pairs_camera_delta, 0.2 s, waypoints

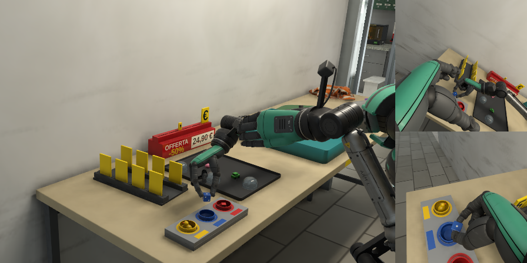R 23 169 1197, 7 97 -22, -97 2 -23, 8, tips 15 29 125, 16 61 125, 7 44 71, -10 41 63, -22 39 57. L 161 -13 967, 4 12 99, 100 2 -5, 96, tips 15 12 123, 21 -106 124, 4 -106 125, -13 -107 122, -28 -104 102. Base. Camera 1480, 5 -95 -32

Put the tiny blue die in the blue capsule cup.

R: position x=+1 y=+21 z=-10 grip=-8 thumb thumb_x=+1 thumb_y=+4 thumb_z=-1 index index_x=+0 index_y=-3 index_z=-1 middle middle_x=+0 middle_y=+0 middle_z=+0 ring ring_x=+0 ring_y=+0 ring_z=+1 little little_x=+0 little_y=+0 little_z=+1 | L: position x=+0 y=+0 z=+0 | base forward=+0 left=+0 turn_left=+0.0
